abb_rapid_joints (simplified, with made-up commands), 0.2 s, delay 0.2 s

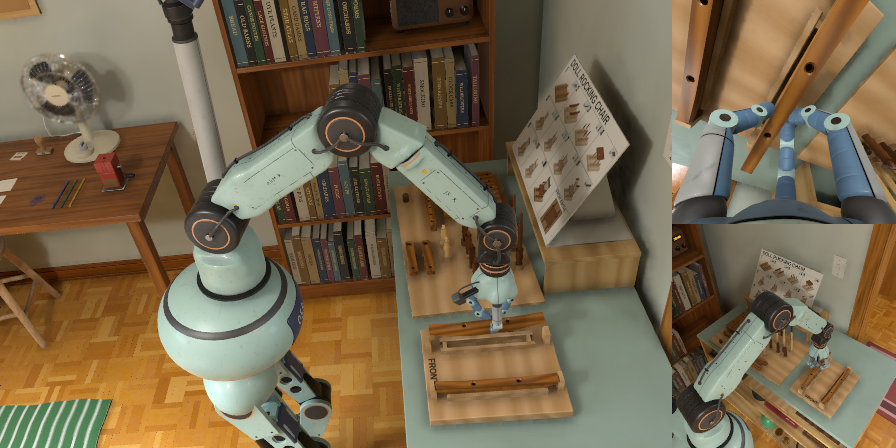R joints 10 44 92 -2 42 -99, 534 -102 96, -3 -3 -100, 0 100 -2, 13, tips 0 -20 147, 8 9 143, -7 9 143. Torso joints 320. Base. Camera 379 -1042 1165, -11 77 -63, 99 2 -15
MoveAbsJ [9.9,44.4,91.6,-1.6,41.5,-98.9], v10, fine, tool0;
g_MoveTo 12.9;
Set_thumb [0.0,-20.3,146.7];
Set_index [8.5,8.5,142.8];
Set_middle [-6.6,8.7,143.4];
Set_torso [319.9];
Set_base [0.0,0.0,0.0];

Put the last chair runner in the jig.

MoveAbsJ [9.9,45.4,91.5,-2.0,40.3,-98.5], v20, fine, tool0;
g_MoveTo 0.2;
Set_thumb [0.0,-6.9,140.7];
Set_index [6.5,0.5,140.8];
Set_middle [-3.7,-1.3,140.4];
